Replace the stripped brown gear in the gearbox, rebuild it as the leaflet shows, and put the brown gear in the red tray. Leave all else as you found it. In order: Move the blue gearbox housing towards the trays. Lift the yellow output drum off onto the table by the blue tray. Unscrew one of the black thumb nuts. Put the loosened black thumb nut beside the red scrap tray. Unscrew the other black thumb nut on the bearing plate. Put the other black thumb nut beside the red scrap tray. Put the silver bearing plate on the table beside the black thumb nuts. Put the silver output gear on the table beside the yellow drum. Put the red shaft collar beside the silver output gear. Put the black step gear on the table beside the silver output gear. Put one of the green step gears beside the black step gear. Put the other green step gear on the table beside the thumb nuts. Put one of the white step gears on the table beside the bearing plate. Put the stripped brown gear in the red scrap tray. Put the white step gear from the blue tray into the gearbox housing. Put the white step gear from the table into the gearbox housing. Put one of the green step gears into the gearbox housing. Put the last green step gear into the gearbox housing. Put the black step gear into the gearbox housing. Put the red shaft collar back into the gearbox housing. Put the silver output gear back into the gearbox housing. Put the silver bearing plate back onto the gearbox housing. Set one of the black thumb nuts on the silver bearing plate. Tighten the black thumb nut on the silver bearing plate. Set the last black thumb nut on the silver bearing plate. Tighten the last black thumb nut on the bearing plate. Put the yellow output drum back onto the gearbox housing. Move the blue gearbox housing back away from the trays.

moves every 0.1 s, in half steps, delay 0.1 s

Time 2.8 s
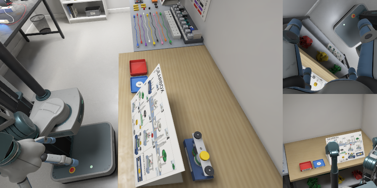C553 R413631275500600500485500599161t500407658i593500658m500593658r407500658e359575313

hold
R500496500
R500484500e500484500
R500466500e500466500
R500450500e500454502
R500442500e496454506
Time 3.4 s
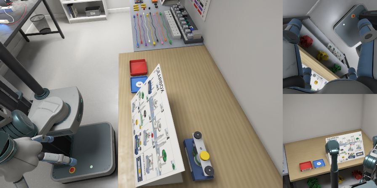C553 R413626275500600500485500599161t500407658i593500658m500593658r407500658e359572313

R500442500e496454506
R500448500e498454502
R500450502e500454500
R500452500e502454498
R500452500e504454498
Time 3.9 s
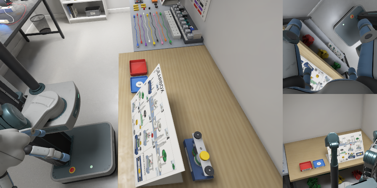C553 R413613275500600499485501599161t500407658i593500658m500593658r407500658e358559314

R500460500e506456492
R500474500e505466490
R500490500
hold
hold
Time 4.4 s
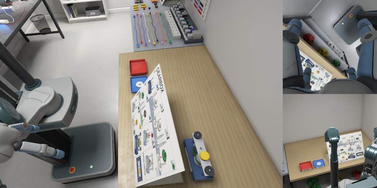C553 R413606275500600500485500599161t500407658i593500658m500593658r407500658e359549313

hold
hold
B506500499
B519500496
B534500492
B546500490
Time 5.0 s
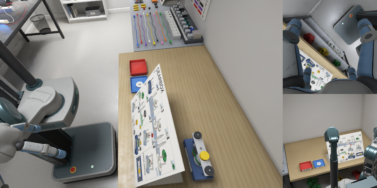C553 R415606275500600500485500599161t500407658i593500658m500593658r407500658e362550313

B553499488
B556499487
B554499488
B547500491
B536500493
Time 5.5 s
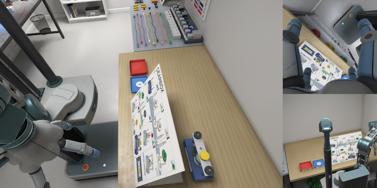C553 R441606276500600500489500599161t500407658i593500658m500593658r407500658e388550317

B521500495
hold
hold
hold
hold
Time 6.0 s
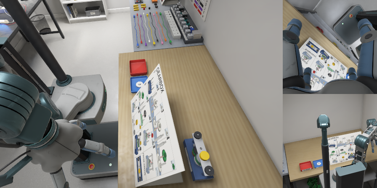C553 R449606276500600500491500600161t500407658i593500658m500593658r407500658e398550318

hold
hold
R510498503500510500500t500509500i491500500m500491500r509500500e489500511
R519496506500518500500t500512500i488500500m500488500r512500500e484500516
R519492508500522500500t500511500i489500500m500489500r511500500e487500512
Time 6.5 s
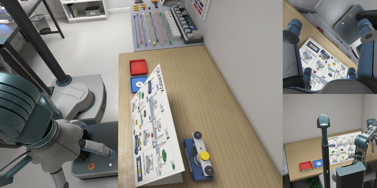C553 R449606276500600500492500600161t500407658i593500658m500593658r407500658e397550318

R530484513500526500500t500511499i490500499m500490499r510500499
R551476522500532500500t500504501i494500501m500494501r506500501
R571472526500536498500t500517501i474500502m500474502r526500502
R577478525498538500500t500504501i494500501m500494501r506500501
R576478527498538500500t500516500i476500500m500476500r524500500
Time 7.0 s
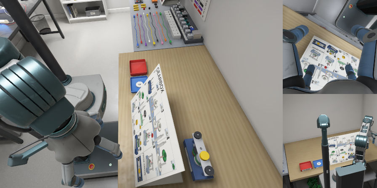C553 R461602280500600500520500598129t500426659i573500659m500573659r427500659e401550318

R576478527500536500500t500494499i509500498m500509498r491500498
R578478527502536500500
R579480525500538500500
R579482525500538500500
R579484525500536498500
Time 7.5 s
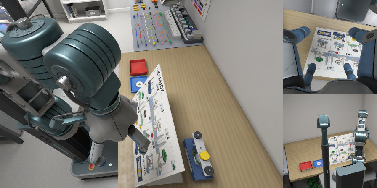C553 R481596287500600500552500585126t500427658i572500658m500572658r428500658e417550314

R579488525500536498500
R579492523500538500500
R581494521500538500500e580516493
R583496521500536500500
R581500521500536498500
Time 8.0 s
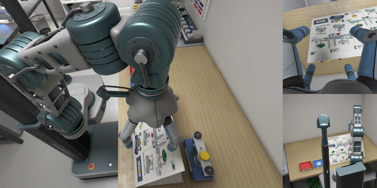C553 R503593293499600500578500562129t500426658i574500658m500574658r426500658e438552312

R583502521500536498500
R583502519500536500500
R583502519500538500500
R583504519498538498500
R583506519498536498500
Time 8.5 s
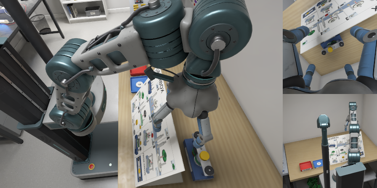C553 R524593298499600501595500532129t500426658i574500658m500574658r426500658e461558314

R580516515498536500500
R578530509500538500500
R567546504500538498500
R552560496498536498500
R535570490498536498500
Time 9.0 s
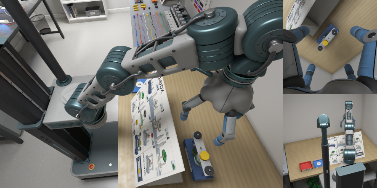C553 R545599302499600501600501498129t500426658i574500658m500574658r426500658e483567317

R522578485500536498500
R510580483500536498500
R504582481500538498500
R502580482500538500500
R502578482500536500500e494496499
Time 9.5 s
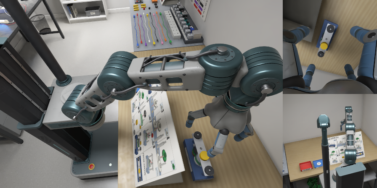C553 R551619298500600500593500464129t500426658i574500658m500574658r426500658e482569315

R502566484500536498500
R501548490500536498500
R499528492500528500500
hold
hold
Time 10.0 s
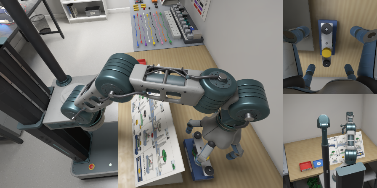C553 R551635294500600500577500436129t500426658i574500658m500574658r426500658e482569314

R498498500
hold
R498506496
R493516489
R488522481
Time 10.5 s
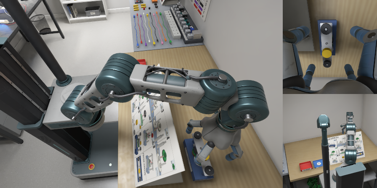C553 R551635294500600500577500436129t500426658i574500658m500574658r426500658e482569314

R488524481
R492530487
R497538494
R500550498
R500558500
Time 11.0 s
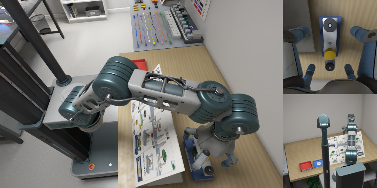C553 R549642291499600500577500436129t500426658i574500658m500574658r426500658e480569311

R498564500
R500566500
R500562500
R500558500
R498546500
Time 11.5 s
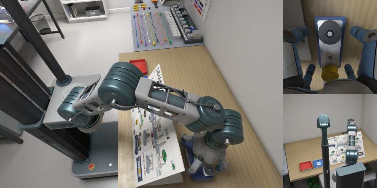C553 R549658291499600500577501436129t500426658i574500658m500574658r426500658e483573310

R500530500
R500514500
R500506500
hold
hold
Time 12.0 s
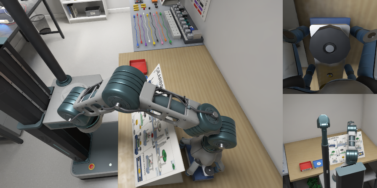C553 R549667291499600500577500436129t500426658i574500658m500574658r426500658e484575309

Rt500504500i496500500m500496500r504500500
hold
Ri496500500m500496500
Rt500504500i496500500m500496500r504500500
Ri496500500m500496500r504500500
Rt500504500i496500500m500496500r504500500
Rt500504500i496500500m500496500r504500500
Rt500504500i496500500m500496500r504500500
Rt500504500i496500500m500496500r504500500
Rt500504500i496500500m500496500r504500500
Rt500504500i495500500m500496500r504500500
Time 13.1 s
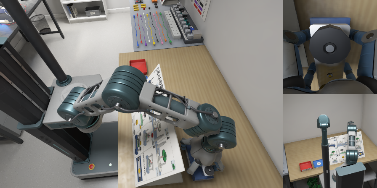C553 R549667291500600500577500436108t500437658i564500658m500564658r437500658e484575309

Rt500499500i501500500m500501500r504500500
Rt500500499i499500500m500499500r501500500
Rt500513498i480500498m500479498r520500498
Rt500526496i461500492m500461492r538500492
Rt500533493i450500486m500450486r549500485
hold
Rr547500486
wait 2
R500488500
R500478502
R499462510
R501450522
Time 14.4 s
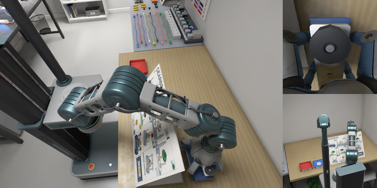C553 R549667291499600500577501436100t500441657i560500657m500560657r441500657e484575310

R502456548e486482522
R502462572
R502474588
R505480592
R503488594
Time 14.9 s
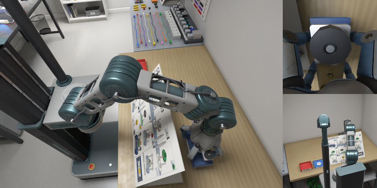C553 R549660302499600500577500436100t500441657i560500657m500560657r441500657e482571316

R503488594
R501486595
R501486595
R503486592
R501488593e505500540
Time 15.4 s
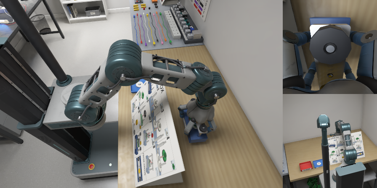C553 R550660327499600500576500436100t500441657i560500657m500560657r441500657e484568328

R501488593
R501488593
R503486592
R503486594
R501486593
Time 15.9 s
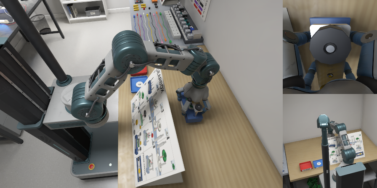C553 R552660354499600500576500436100t500441657i560500657m500560657r441500657e486568340

R501488593
R503488592
R503488592
R503486592e512516547
R501486593500498498500e510518549
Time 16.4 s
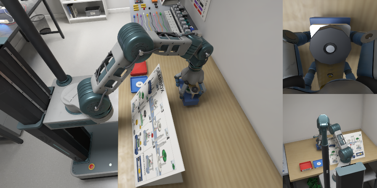C553 R553661378499600500576501435100t500441657i560500657m500560657r441500657e490570353

R501486591e512516553
R501486593e513514557
R503488592e515518559
R501488591e515518561
R502486588e513518561
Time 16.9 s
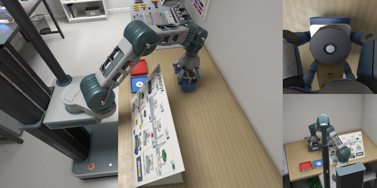C553 R554661403499600499577500436100t500441657i560500657m500560657r441500657e494576368

R500488583e513520559
R501504562e511522545
R498518536e509518529
R499518512e506510513
R498520502t500523496i463500492m500463492r536500492e500502504
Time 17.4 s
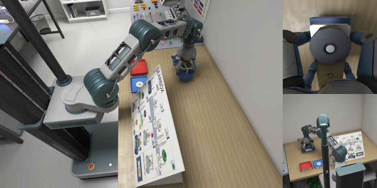C553 R555664422499600499577500436100t500441657i560500657m500560657r441500657e497582381

Rt500508499i487500499m500487499r513500499
R498498498t500499500i501500500m500501500r499500500
Rt500497500i503500500m500503500r497500500
Rt500495500i505500500m500505500r495500500
R498500498t500484501i515500500m500515500r485500500
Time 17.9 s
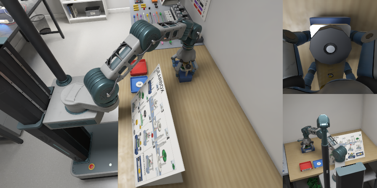C553 R555667422500600500577500436105t500439657i562500657m500563658r439500657e498582382

Rt500483500i516500499m500516499r483500499
Rt500491500i510500499m500509499r489500499
Rt500499500i502500500m500501500r497500500
Rt500503500i498500500r501500500
hold
Rt500501500r501500500
